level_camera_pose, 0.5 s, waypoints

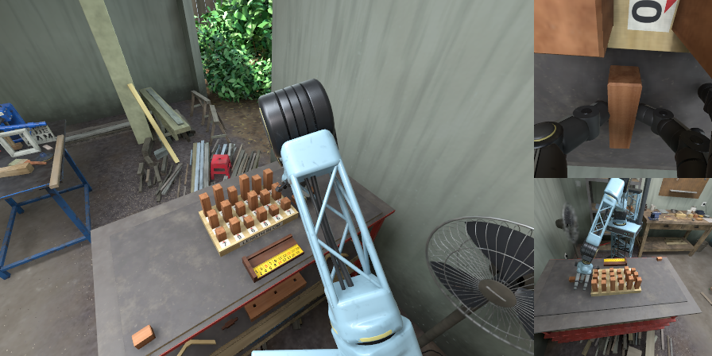R 158 771 785, 30 94 18, -53 1 85, 25, tips 0 -26 175, 30 94 176, 0 22 178, -30 95 176. Base. Camera 823, 0 65 76, 100 0 0
R540693446530594518447501585025t500500500i500500500m500500500r500500500 B500500500

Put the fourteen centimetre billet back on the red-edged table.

R540694446530594519447500585011t500503499m500495499 B501500500
